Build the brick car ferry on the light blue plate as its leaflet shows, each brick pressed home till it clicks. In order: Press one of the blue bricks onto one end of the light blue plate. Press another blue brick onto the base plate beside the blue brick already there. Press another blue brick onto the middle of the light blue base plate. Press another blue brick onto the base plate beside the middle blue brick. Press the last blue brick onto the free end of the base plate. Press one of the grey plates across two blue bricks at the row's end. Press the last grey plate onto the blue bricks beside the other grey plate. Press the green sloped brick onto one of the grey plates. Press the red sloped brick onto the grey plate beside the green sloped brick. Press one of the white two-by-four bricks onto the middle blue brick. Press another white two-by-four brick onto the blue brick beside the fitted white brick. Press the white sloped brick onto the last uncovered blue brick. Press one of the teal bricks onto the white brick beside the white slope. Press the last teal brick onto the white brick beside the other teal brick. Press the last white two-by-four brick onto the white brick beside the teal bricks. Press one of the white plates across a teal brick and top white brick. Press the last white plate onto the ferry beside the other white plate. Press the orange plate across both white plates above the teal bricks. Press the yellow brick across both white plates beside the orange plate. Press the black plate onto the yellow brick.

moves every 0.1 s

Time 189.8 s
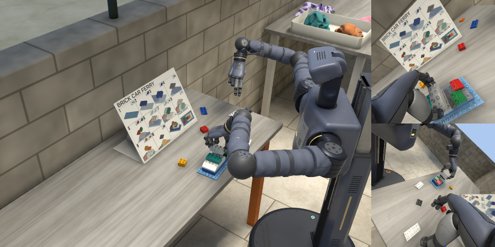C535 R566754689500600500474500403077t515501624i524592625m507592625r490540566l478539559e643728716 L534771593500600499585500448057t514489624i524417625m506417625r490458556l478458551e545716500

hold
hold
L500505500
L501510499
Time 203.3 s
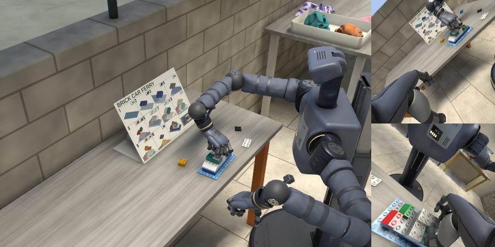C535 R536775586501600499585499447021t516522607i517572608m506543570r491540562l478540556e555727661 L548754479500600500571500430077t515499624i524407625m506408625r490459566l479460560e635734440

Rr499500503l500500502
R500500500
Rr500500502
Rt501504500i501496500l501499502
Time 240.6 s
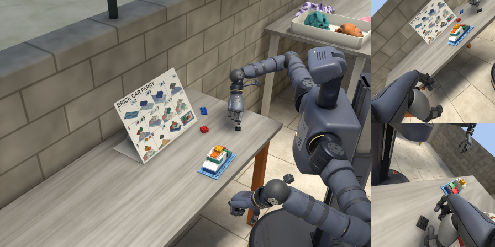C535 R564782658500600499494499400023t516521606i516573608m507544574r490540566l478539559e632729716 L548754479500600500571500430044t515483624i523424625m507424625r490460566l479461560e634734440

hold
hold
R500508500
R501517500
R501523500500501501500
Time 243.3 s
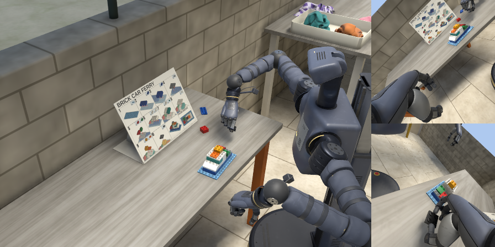C535 R553778635500600499477499403016t517525607i517567608m507544566r490540559l479540554e615726715 L548754479500600499571500430044t515483624i523424625m507424625r490460566l479461560e634734440

R477479446499513500500m500500497r500501498l500501498
R476479446499513500500
R476480446500513500500e449480473
R477481447500512501500m500501498r499501498l500501499e451477467
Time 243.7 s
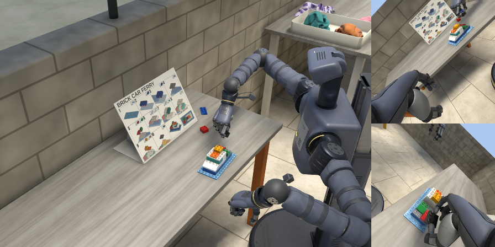C535 R542769611500600499459499409016t517525607i517567608m507544564r490541558l479541552e593719705 L548754479500600499571500430044t515483624i523424625m507424625r490460566l479461560e634734440

R478483449499511501500e457479466
R481490457499508500500
R485499466499505500500r500502499
R491507480499503501500
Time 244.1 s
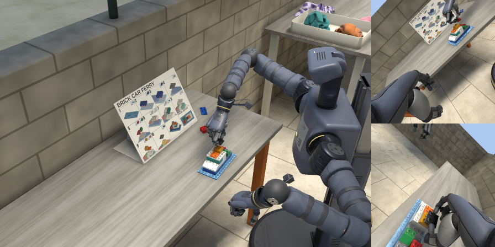C535 R535766595500600499450499414016t517525607i517567608m507545563r490542556l478541551e576712691 L548754479500600499571500430044t515483624i523424625m507424625r490460566l479461560e634734440

R497511493500502501500
R499508500
hold
hold
R500500500
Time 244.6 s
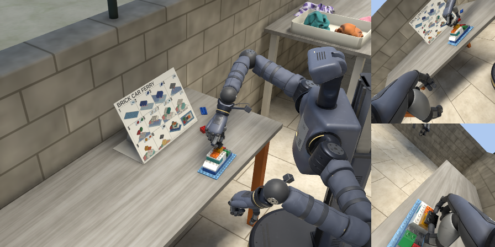C535 R534769593499600499448499415016t517525607i517567608m507545563r490543556l478541551e574714689 L548754479500600499571500430044t515483624i523424625m507424625r490460566l479461560e634734440

R500501500
R500503500499500498500
R500505501498501497500
R499505501499501498500
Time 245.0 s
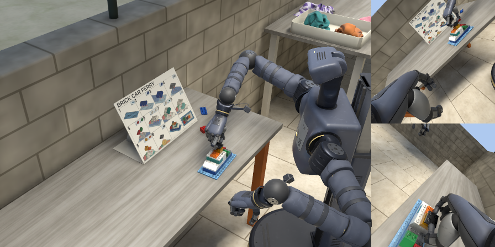C535 R534770593501600498448499415016t517525607i517567608m507545563r490543556l478541551e574715690 L548754479500600499571500430044t515483624i523424625m507424625r490460566l479461560e634734440

R500504500
R501504500
R500505500
hold
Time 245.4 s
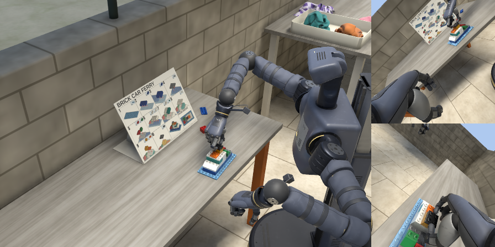C535 R534772593502600497447499415016t517525607i518567608m507545563r490543556l478541551e574716690 L548754479500600499571500430044t515483624i523424625m507424625r490460566l479461560e634734440

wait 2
R500501500t500503499i500497499
R500500500t500501500i500499500
Rt500498500i500502500
R500500500t500497500i500503500
R500497500t500496500i500504500
R500493500t500498500m500499504r500498504l500499502
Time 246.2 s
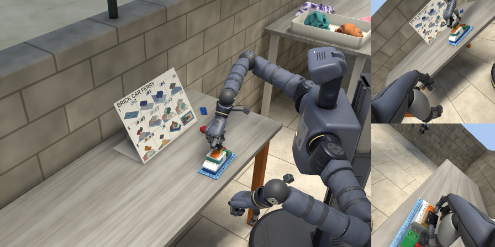C535 R534771593503600497447499415020t517522607i517570608m507545563r490543556l478541551e574716690 L548754479500600499571500430044t515483624i523424625m507424625r490460566l479461560e634734440

R500491500500500502500i499502500m500499506l501498505
R500492499501500504500r500498507l500499504
Rm500500506e500493498
Rt499500500m500500506l500500502
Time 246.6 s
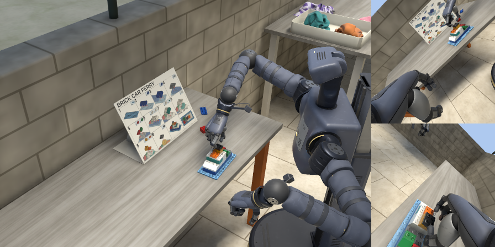C535 R534768593499600498447498415021t517522607i517572608m507544568r490541561l478540555e574713689 L548754479500600499571500430044t515483624i523424625m507424625r490460566l479461560e634734440

Rr500500502
Rr500500502
Rr500500502l500500502
Rr500500502
R501499501t501509500i501491500l501499502
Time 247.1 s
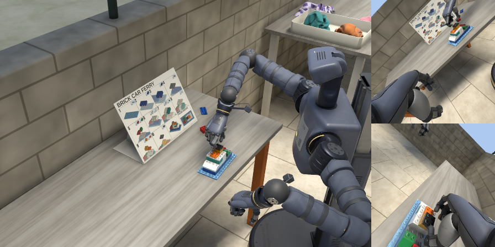C535 R534769593499600498447498415021t516522607i517572608m507544574r490541565l478540558e574713689 L548754479500600499571500430044t515483624i523424625m507424625r490460566l479461560e634734440

Rt501512500i501488500
R500501501i502488500
R500505500t501507499i501494499
R500507500i500495500
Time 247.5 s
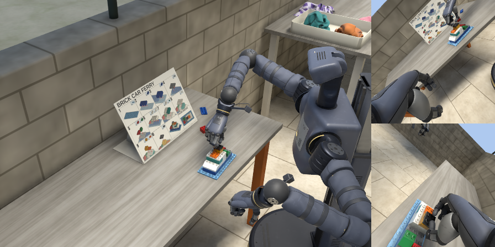C535 R534769593499600498447498415004t517533607i518559608m507544574r490541566l479539559e574713690 L548754479500600499571500430044t515483624i523424625m507424625r490460566l479461560e634734440

R500507500t500503500i500497500
R500507500t499494499i500497499
R501509501t500498499i501496499m500500498r500500498l500501498
R500511501501500499500t500500498i501495498m500500497r500500497l501500497
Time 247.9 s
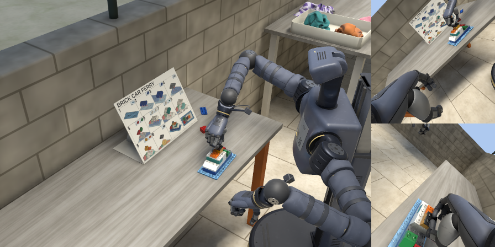C535 R534771592499600498447497415002t518533605i519555606m507544573r490541566l479539559e574715690 L548754479499600499571500430044t515483624i523424625m507424625r490460566l479461560e634734440

R500511502
R501512502m500500497r500500497l501500497
Rm500500497r500500497
Ri500499502m500500497l500500498
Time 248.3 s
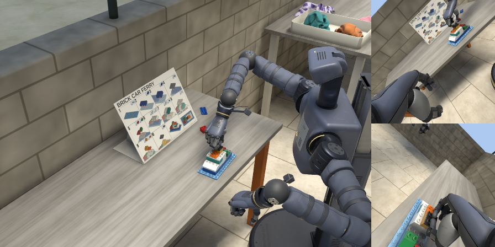C535 R534772592499600498447497415000t519536603i520553603m507544569r490540562l479539555e574715689 L548754479499600499571500430044t515483624i523424625m507424625r490460566l479461560e634734440

Rm500500497r500500497l500500498
hold
R501502502t499498504i499501505
R501487501500500500500t501488514i497514516m499500502r500500502l500500502
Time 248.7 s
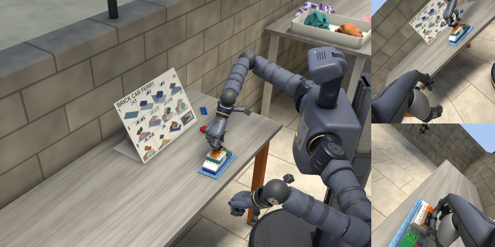C535 R534771593499600498447498415000t518535605i519553607m507544566r490540559l479539553e574715689 L548754479500600499571500430044t515483624i523424625m507424625r490460566l479461560e634734440

R502473505t498475520i496529520l500499503
R506465514t499472516i496536515m500500507r499501505l500499504e516484512
R512465526t498478508m500500506l500500502
R517467538t498487502i500513501r500501503l500500502
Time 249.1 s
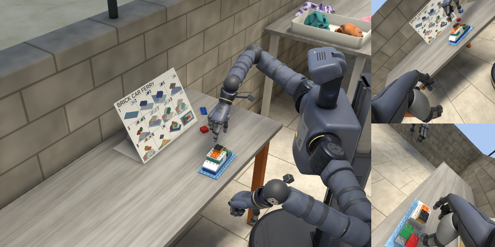C535 R538756601498600498447497415047t517505624i515590625m506544573r490541564l479539557e581710695 L548754479500600500571500430044t515483624i523424625m507424625r490460566l479461560e634734440

R519471544i500504500r500500502l500500502
R520474546t498497500
R518477541r500499501
R515481534l501501501e533503517
